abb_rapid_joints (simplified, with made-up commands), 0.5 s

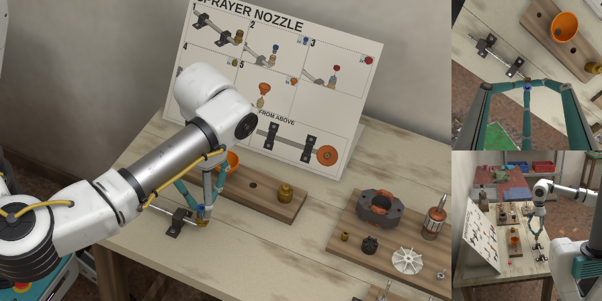R joints 92 22 -80 89 -95 98 -122, 540 18 80, 1 0 -100, 99 13 1, 15, tips 0 -12 199, 12 8 199, -13 8 199. Torso joints 263. Camera 890 -743 1123, -26 64 -73, 91 42 5
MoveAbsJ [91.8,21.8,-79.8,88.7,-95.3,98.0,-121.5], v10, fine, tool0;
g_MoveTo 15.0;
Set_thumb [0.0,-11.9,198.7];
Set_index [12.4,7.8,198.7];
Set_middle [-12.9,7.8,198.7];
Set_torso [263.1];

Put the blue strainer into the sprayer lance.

MoveAbsJ [92.2,21.7,-79.6,88.6,-94.8,98.5,-121.0], v10, fine, tool0;
g_MoveTo 21.8;
Set_thumb [0.0,-14.9,198.8];
Set_index [15.3,9.3,198.9];
Set_middle [-16.4,9.6,198.9];
